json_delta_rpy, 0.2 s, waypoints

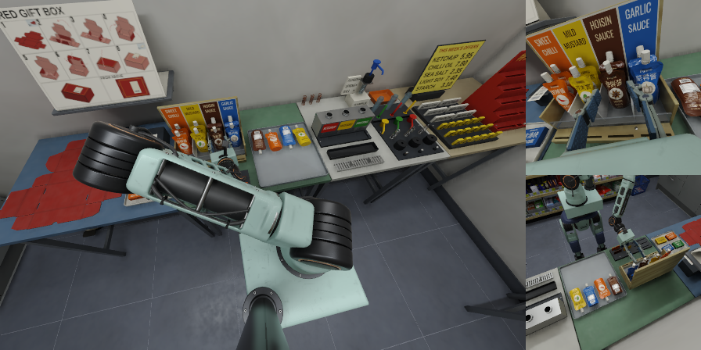R 551 211 134, 94 14 -32, 15 -99 0, 60. Base. Camera -15 121 758, 49 -10 -87, -20 -98 0

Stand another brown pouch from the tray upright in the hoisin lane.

{"arm": {"position": {"x": -9.6, "y": -2.1, "z": 17.0}, "rotation": {"roll": 3.1, "pitch": 3.5, "yaw": -4.9}}, "base": {"forward": 0.0, "left": 0.1, "turn_left": 0.0}}
